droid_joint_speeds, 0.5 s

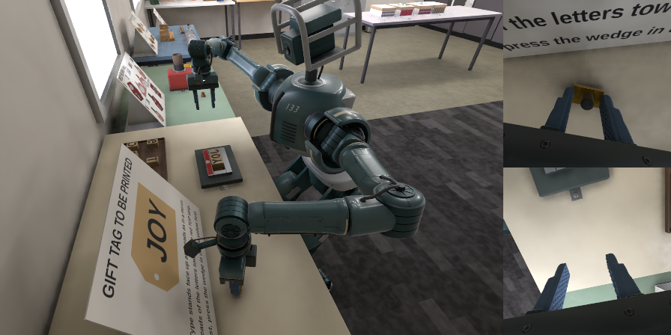R joints 131 65 -102 124 -62 102 -24, 328 -260 985, 1 0 -100, 99 -12 1, 50. L joints 123 72 -121 98 -80 88 -3, 434 421 867, 1 -1 -100, -43 -90 0, 36. Torso joints 253. Base. Camera 524 775 1463, -28 -75 -60, -93 36 -1

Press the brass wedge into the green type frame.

[0.00, 0.00, 0.00, 0.00, 0.00, 0.00, 0.00, 0.55, 0.00, 0.00, 0.00, 0.00, 0.00, 0.00, 0.00, 0.93, 0.000, 0.000, 0.000, 0.000]
